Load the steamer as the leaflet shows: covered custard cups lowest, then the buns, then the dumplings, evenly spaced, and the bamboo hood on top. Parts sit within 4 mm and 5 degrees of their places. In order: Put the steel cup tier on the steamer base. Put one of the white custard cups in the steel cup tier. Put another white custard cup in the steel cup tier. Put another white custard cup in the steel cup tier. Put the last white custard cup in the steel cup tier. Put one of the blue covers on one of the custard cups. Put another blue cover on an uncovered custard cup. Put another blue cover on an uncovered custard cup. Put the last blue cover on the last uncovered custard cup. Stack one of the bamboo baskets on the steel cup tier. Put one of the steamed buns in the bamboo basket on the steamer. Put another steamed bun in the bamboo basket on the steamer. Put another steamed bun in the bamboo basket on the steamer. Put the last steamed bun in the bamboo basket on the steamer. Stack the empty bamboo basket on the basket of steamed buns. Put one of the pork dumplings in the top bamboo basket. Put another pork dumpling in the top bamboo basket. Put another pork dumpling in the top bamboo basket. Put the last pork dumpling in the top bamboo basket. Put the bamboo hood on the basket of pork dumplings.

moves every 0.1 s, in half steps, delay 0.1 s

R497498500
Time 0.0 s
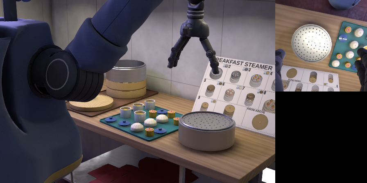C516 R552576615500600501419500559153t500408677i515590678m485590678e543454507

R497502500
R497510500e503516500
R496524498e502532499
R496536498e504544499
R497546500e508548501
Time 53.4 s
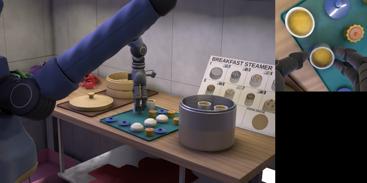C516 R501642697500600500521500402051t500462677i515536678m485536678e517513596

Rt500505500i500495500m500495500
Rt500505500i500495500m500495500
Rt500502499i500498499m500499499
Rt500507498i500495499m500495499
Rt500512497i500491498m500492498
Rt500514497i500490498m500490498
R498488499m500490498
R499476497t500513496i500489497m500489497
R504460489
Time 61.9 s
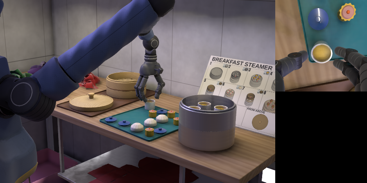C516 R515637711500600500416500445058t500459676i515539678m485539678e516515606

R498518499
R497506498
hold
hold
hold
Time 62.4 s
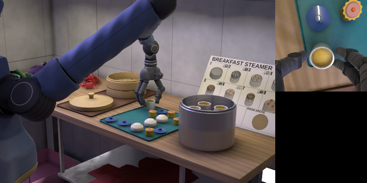C516 R515642711500600500416500445058t500459676i515540678m485539678e517517607

R498498499t500504500i500496500m500496500
Rt500505500i500495500m500495500
Ri500495500
Rt500505500i500495500m500495500
Rt500505500i500495500m500495500
Rt500505500i500495500m500495500
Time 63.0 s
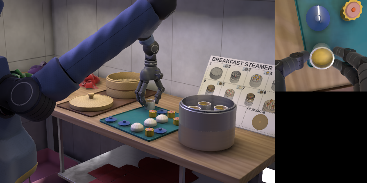C516 R515642711500600500416500445047t500465677i515534678m485534678e517517607

R498494499t500502500i500498500m500499500
R498484499t500507498i500495498m500496499
R499470495t500512497i500491498m500492498
R507450481t500513496i500490497m500490497
R514434464500502500500t500514496i500489497m500489497
R524430444500506500500
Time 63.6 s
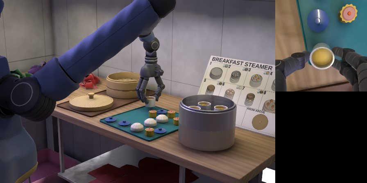C516 R516636710500600500416500445044t500467677i515533678m485533678e516515603

R532434431500508500500m500490498e506492427
R535438421498508499500e508498423
R538442418497510501500e506498424
R538444418497512501500e501500424
R538446418498514499500
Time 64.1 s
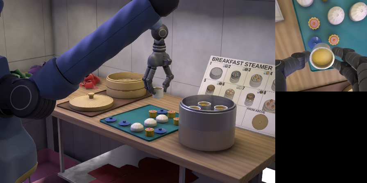C516 R525620691500600501413500451043t500467676i515533678m485532678e517512581

R538450418497514498500e484486432
R539452416497514498500e459454440
R539454416497514498500e437432446
R539452411498516499500e437440446
R542456411498516499500e459472440
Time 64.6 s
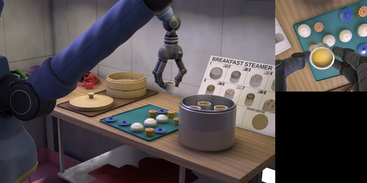C516 R536607668500600501407500463043t500467676i515533678m485532678e509504561

R545464408498516499500e478494440
R545472408498516499500e472488446
R544474407498514499500e459474455
R542476406498514499500e466484456
R542482406498514499500
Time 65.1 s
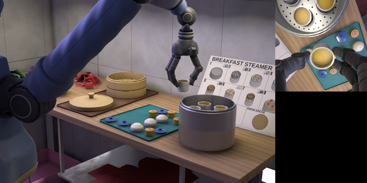C516 R549599643500600501403500477043t500467676i515533678m485532678e499498543

R545492406498514499500
R546496404497514498500
R544498407497512498500
R542500411498510499500e480496474
R535502421498508499500e473480491
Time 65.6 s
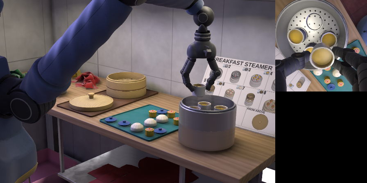C516 R562597618500600501401500489043t500467676i515533678m485532678e493500529

R529500436e480484495
R519500456498504499500e495498497
R513500470
R505498484
hold
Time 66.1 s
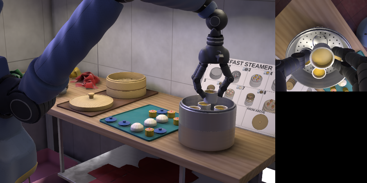C516 R569598603499600501400499494043t500467676i515533678m485532678e488497526

hold
hold
R500502500
R501512498
R499526497
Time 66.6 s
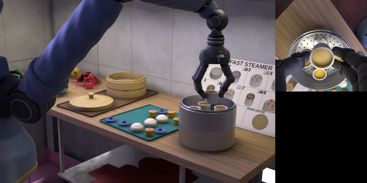C516 R570599602500600500400500494043t500467676i515533678m485532678e488497525

R498538499
R498546499
R497550498
R497546498
R496540500
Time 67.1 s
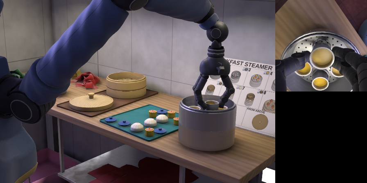C516 R570610601499600500400499494043t500467676i515533678m485532678e493503523

R496526500
R498516499
R498506499
hold
hold
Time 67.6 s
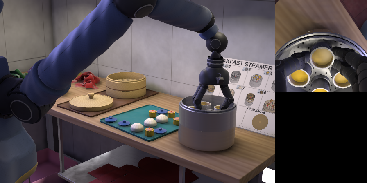C516 R570618602500600500400500494043t500467676i515533678m485532678e496507521

hold
Rt500506499i500495499m500495499
R497494498t500499500i500499500m500499500
Rt500498500i500502500m500502500
R497492501t500498500i500503500m500503500
R497482501t500498500i500504500m500504500
R497468505
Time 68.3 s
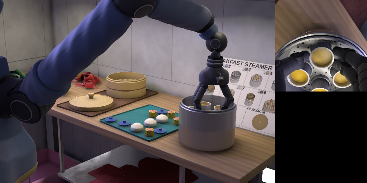C516 R570618602500600500400500494048t500464677i515535678m485534678e496507521

R495450520t500498500i500501500
R492438537
R491440546
R491450546
R493466535
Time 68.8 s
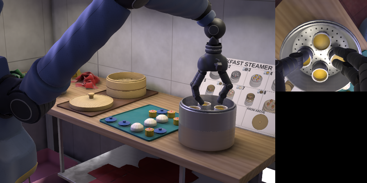C516 R569607607500600500400500494052t500462677i515537678m485537678e493501528

R494480522
R497488510
hold
hold
hold
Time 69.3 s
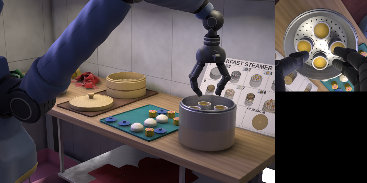C516 R568600614500600500400500494052t500462677i515537678m485537678e493498532

Rt500497501i500503501m500503501
Rt500484505i500516504m500516504
Rt500469505i500529504m500529504
Rt500455500i500544500m500544500
Rt500463496i500540496m500540496
Rt500475495
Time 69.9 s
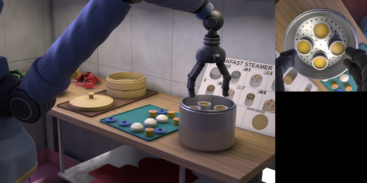C516 R568600614500600500400500494124t500426681i515572682m485572682e493498532

hold
hold
Rt500498499
R497490501t500508500i500492500m500491500
R495478504t500512500i500488500m500488500
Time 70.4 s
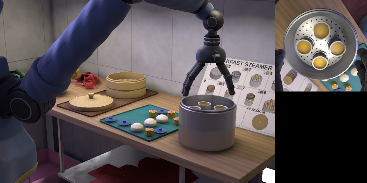C516 R568600614500600500400500494153t500409677i515590678m485590678e493498532

R486466520t500511500i500489500m500488500
R474458543501502498500t500509499i500489499m500489499
R464466567501504498500t500507500i500489500m500489500
R456486586500506500500t500506500i500489500m500489500
R452512592500510500500t500506500i500488500m500488500
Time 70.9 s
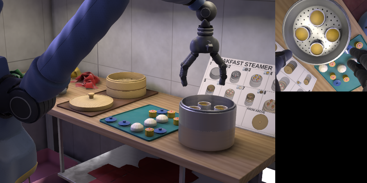C516 R564593624501600500400501496126t500424677i515572678m485572678e491495537

R453532591500512500500t500507499i500488500m500488500
R456544586502514501500t500507499i500489500m500488500
R456550586502516501500t500508500i500488500m500488500
R457552584502516501500t500509500i500488500m500488499
R455556583502516501500t500509500i500488496m500488494
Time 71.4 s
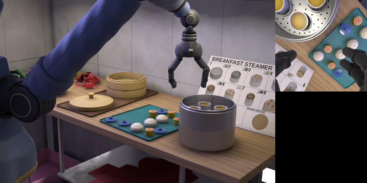C516 R551603651501600499400501509096t500435677i515554678m485553678e500498551

R459558580503516499500t500510500i500488490m500488489
R460560579503516499500t500510500i500491489m500494492
R459562580502516501500t500509500m500496492
R458562578502516501500t500511493i500497494m500498495e532528568
R460562579504514500500t500512488e529528569
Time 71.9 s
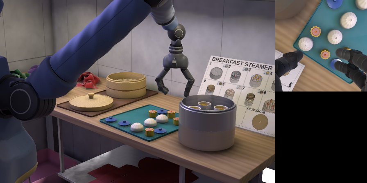C516 R540620673500600498403501525067t500449677i515539667m485539667e510504569

R461560577504512500500t500509492i500498497m500498498
R463554569503510499500t500503503i500497499m500496499
R469546560503508499500t500500501i500501500m500499500
R476534548504506500500t500502496i500500501
R484522530t500504496i500498500m500498500
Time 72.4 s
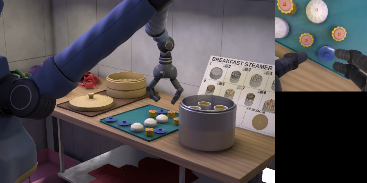C516 R531636693500600499406501534054t500460670i515536664m485536664e514509589

R491510515502502501500t500499497i500501500m500502500
R494502506t500500497
Rm500502500
hold
Rt500500499
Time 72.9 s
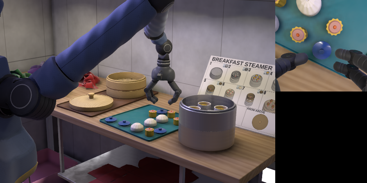C516 R530638696500600500406500535053t500462664i515537664m485537664e515510593

hold
hold
R497504498
R497512498
R498524499
R497534501
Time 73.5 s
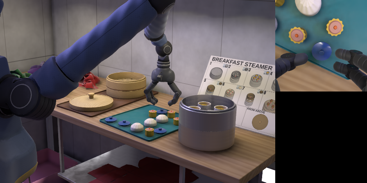C516 R529640696500600500406500535053t500462663i515537664m485537664e515511593

R496540500
R497536498
R497524498
R497516498
R498506499
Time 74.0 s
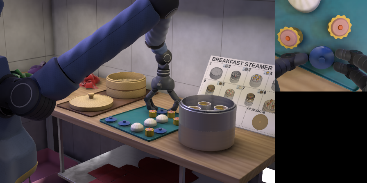C516 R529650696500600500406500535053t500462663i515537664m485537664e518516596

hold
hold
R498498499t500504496i500495496m500495496
R498496499
Ri500495497m500495497
R497494498t500502499i500496499m500496499
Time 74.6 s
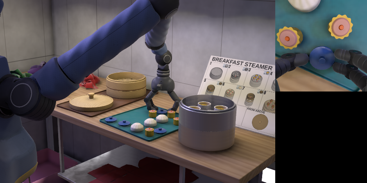C516 R530651696500600500406500535049t500464661i515535662m485535662e519516596

Ri500496500m500496500
hold
Rt500498502i500499500m500499500
Rt500501500i500498499m500498499
R498494499
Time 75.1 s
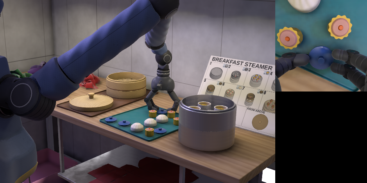C516 R529650696500600500406500535043t500465659i515530660m485530660e519516596

R498492499t500502498i500497499m500497499
R498488499
R498480499t500502499
R498466496
R502450489
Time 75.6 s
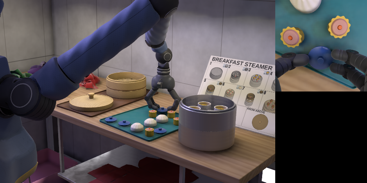C516 R530647696500600500406500535041t500465659i515529660m485529660e518515595

R511434474500496500500
R521424457500490500500
R528422442498486499500
R533424433498482499500
R536430428498480499500
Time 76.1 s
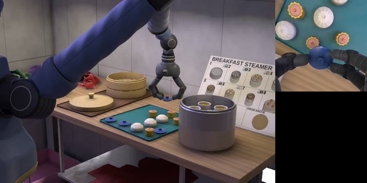C516 R535629685500600500404500528041t500465659i515529660m485529660e514508583

R538434425498480499500
R540440421497478501500
R544444419497478501500
R546452416497478498500
R545458413497476498500
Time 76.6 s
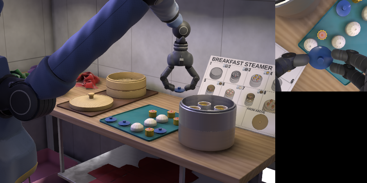C516 R547614664500600500400500508041t500465659i515529660m485529660e507502564

R546462411498478499500
R548468412498480499500
R549478410498480499500
R547486414498482499500
R541494424498488499500
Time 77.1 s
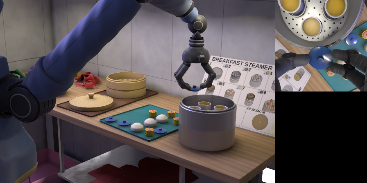C516 R559607643500600500401500489041t500465659i515529660m485529660e501499548

R531500440498492499500
R520502458498494499500
R512500472
R504498486
hold
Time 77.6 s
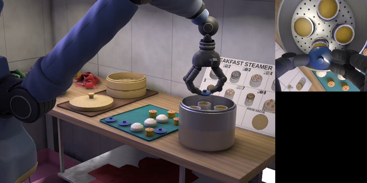C516 R567607628500600500402500482041t500465659i515529660m485529660e499500541

hold
R497502501
R499508502
R498518499
R497528498
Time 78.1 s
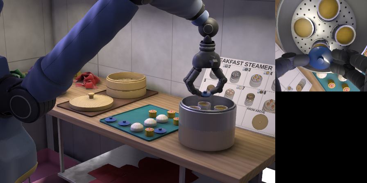C516 R567608628500600500402500482041t500465659i515529660m485529660e499500541

R497530498
R498526499
R497520501
R496512500
R497504498
